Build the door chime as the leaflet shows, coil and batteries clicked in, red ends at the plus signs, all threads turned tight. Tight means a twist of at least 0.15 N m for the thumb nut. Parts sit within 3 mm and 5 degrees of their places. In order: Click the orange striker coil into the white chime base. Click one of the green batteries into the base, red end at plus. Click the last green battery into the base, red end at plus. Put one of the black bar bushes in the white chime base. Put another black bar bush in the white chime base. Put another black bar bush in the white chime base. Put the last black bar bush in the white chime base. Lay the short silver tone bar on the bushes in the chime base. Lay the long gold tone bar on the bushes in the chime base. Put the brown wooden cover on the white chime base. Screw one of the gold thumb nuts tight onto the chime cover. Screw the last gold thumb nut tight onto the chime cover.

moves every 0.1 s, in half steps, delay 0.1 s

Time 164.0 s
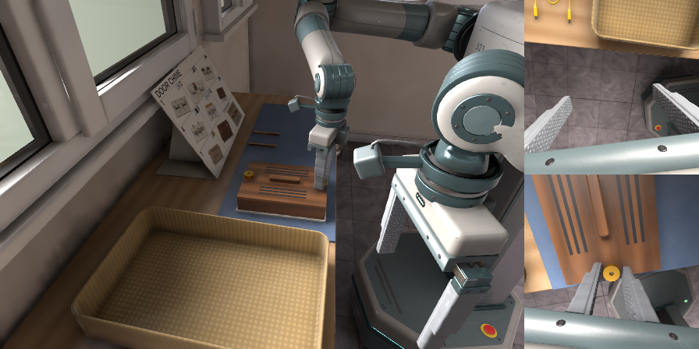C537 R539634417500600500520500598033e538547500 L547598314500600500494500600128e622551279

R502500501500352500500
R501498502498352501500
R501498502498354501500
R501498502498354501500
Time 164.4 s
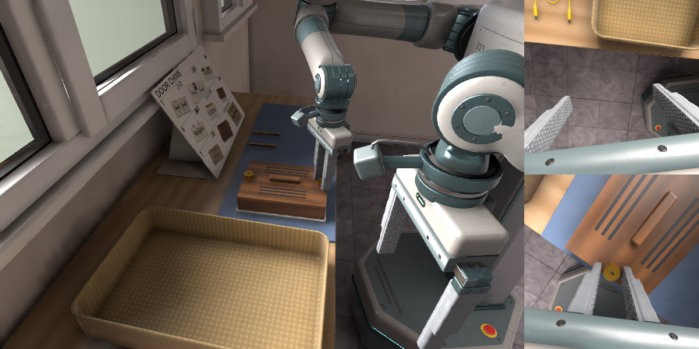C537 R539634417500600500450500587033e538550501 L547598314500600500494500600128e622551279

R503498503500352500500e499508498
R502498501500352500500
R502498501500352500500
R501498502500352500500
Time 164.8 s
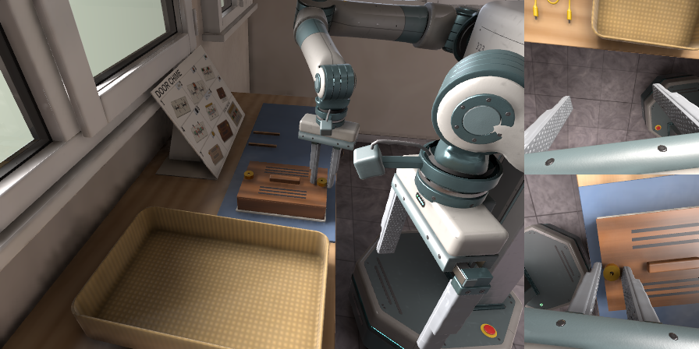C537 R539634417500600500403500523033e538551501 L548598314500600500494500600128e622551279

R501498502500352500500
R501498502500352500500
R502500501500354500500e499506498
R503500503500354500500
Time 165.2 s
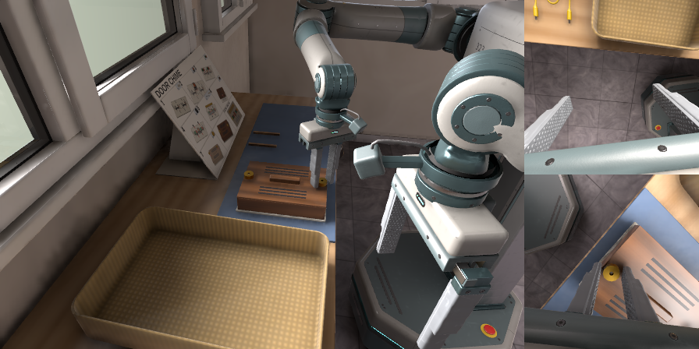C537 R539634417500600500417500444033e537553501 L547598314500600500494500600128e622551279

R502498501500352500500
R502498501500352500500
R501498502500352500500
R501498502500352500500
